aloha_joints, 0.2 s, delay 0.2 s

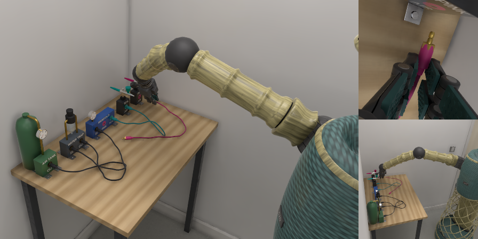R joints 110 16 -44 72 9 -36 -15, 696 -852 904, -17 -48 -86, -32 -80 51, 12. Torso joints 681. Base. Camera 478 685 1856, 4 -82 -57, -99 -11 9
[1.924, 0.285, -0.765, 1.256, 0.152, -0.633, -0.267, 0.11, 0.681, 0.000, 0.000, 0.000]

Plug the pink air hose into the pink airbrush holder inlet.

[1.901, 0.290, -0.760, 1.201, 0.153, -0.667, -0.255, 0.00, 0.681, 0.000, 0.000, 0.000]
